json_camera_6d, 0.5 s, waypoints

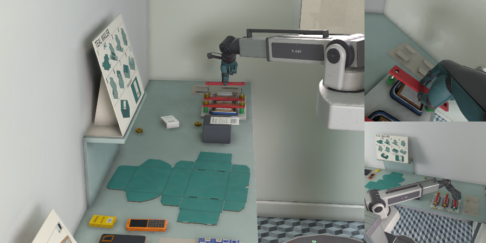R 202 -189 2782, 0 93 37, 9 -37 93, 17, tips 15 30 122, 24 61 123, 6 62 123, -8 29 65, -17 31 57. Base. Camera 941, 0 -93 -37
{"arm": {"position": [0.202, -0.189, 2.782], "rotation": [-0.996, -0.030, 0.087, 0.092, -0.365, 0.926], "gripper": 0.017, "thumb": [0.015, 0.030, 0.122], "index": [0.024, 0.061, 0.123], "middle": [0.006, 0.062, 0.123], "ring": [-0.008, 0.029, 0.065], "little": [-0.017, 0.031, 0.057]}, "base": [0.000, 0.000, 0.000]}

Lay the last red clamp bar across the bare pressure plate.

{"arm": {"position": [0.201, -0.180, 2.785], "rotation": [-0.992, -0.057, 0.114, 0.127, -0.362, 0.923], "gripper": 0.002, "thumb": [0.017, 0.049, 0.115], "index": [0.022, 0.054, 0.121], "middle": [0.006, 0.054, 0.119], "ring": [-0.008, 0.029, 0.064], "little": [-0.016, 0.030, 0.059]}, "base": [0.000, 0.000, 0.000]}
